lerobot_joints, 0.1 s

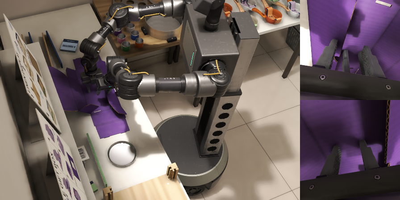R joints 85 4 -104 59 -70 9 43, 601 -65 16, -2 13 -99, -98 -21 -1, 37. L joints 95 5 -114 94 -54 -12 103, 548 -6 61, 28 -20 -94, 94 27 22, 48. Torso joints 713. Base. Camera 580 1294 1675, -13 -60 -79, -99 14 6
{"right_j1.pos": 84.6, "right_j2.pos": 4.5, "right_j3.pos": -104.0, "right_j4.pos": 58.5, "right_j5.pos": -69.5, "right_j6.pos": 8.5, "right_j7.pos": 43.4, "right_grip.pos": 33, "left_j1.pos": 95.5, "left_j2.pos": 4.6, "left_j3.pos": -114.1, "left_j4.pos": 93.7, "left_j5.pos": -54.1, "left_j6.pos": -11.5, "left_j7.pos": 102.6, "left_grip.pos": 44, "t1.pos": 712.8, "forward.pos": 0.0, "left.pos": 0.0, "turn_left.pos": 0.0}

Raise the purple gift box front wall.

{"right_j1.pos": 83.3, "right_j2.pos": 4.3, "right_j3.pos": -104.6, "right_j4.pos": 57.6, "right_j5.pos": -68.4, "right_j6.pos": 8.4, "right_j7.pos": 42.5, "right_grip.pos": 34, "left_j1.pos": 98.2, "left_j2.pos": 3.1, "left_j3.pos": -113.8, "left_j4.pos": 98.2, "left_j5.pos": -57.0, "left_j6.pos": -12.0, "left_j7.pos": 108.2, "left_grip.pos": 43, "t1.pos": 711.2, "forward.pos": 0.0, "left.pos": 0.0, "turn_left.pos": 0.0}
